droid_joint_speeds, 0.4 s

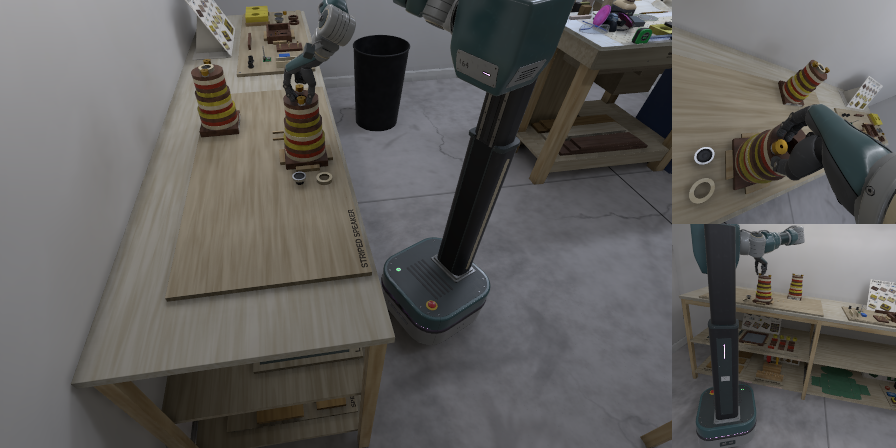R joints 117 57 -121 126 66 -97 124, 468 -258 1099, 0 -1 -100, 52 -85 1, 32, tips 15 23 124, 24 70 126, 6 70 125, -10 40 66, -21 39 59. Torso joints 789. Base. Camera 891 630 1584, -36 -60 -71, -85 52 -1

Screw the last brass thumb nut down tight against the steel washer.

[0.18, 0.77, -0.11, 0.17, -0.24, 1.18, -2.20, 0.66, 0.000, 0.000, 0.000, 0.000, 0.000, 0.000, 0.000, 0.000, 0.000, 0.000, 0.000, 0.000, 0.000, 0.000, 0.000, 0.003, 0.000, 0.000, 0.000]
